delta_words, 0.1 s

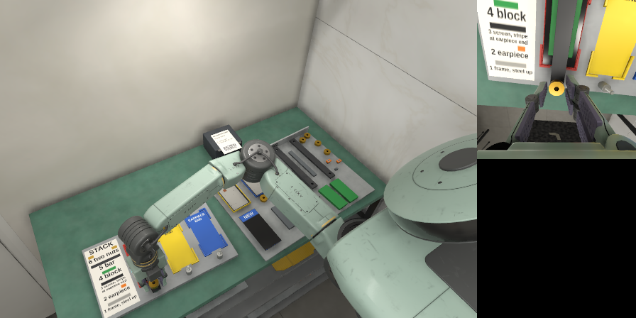R -199 953 411, 0 100 0, 80 0 60, 33. Base. Camera 1021, 3 73 68, 100 -4 0

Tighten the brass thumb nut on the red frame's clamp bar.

R near 1 ccw 29 B500500500
